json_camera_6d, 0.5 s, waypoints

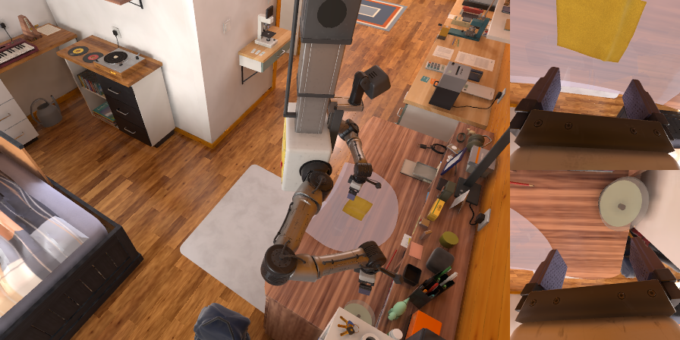R 418 407 1176, 15 69 70, -36 70 -62, 94. L 538 113 1696, 0 66 75, -54 63 -56, 92. Base. Camera 2229, 1 -65 -76
{"right": {"position": [0.418, 0.407, 1.176], "rotation": [0.922, 0.159, -0.353, -0.358, 0.702, -0.616], "gripper": 0.094}, "left": {"position": [0.538, 0.113, 1.696], "rotation": [0.844, 0.406, -0.350, -0.536, 0.633, -0.558], "gripper": 0.092}, "base": [0.000, 0.000, 0.000]}

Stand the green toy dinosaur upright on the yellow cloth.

{"right": {"position": [0.472, 0.443, 1.158], "rotation": [0.977, -0.209, 0.041, 0.168, 0.635, -0.754], "gripper": 0.055}, "left": {"position": [0.590, -0.035, 1.788], "rotation": [0.954, 0.230, -0.194, -0.301, 0.720, -0.626], "gripper": 0.092}, "base": [0.000, 0.000, 0.000]}
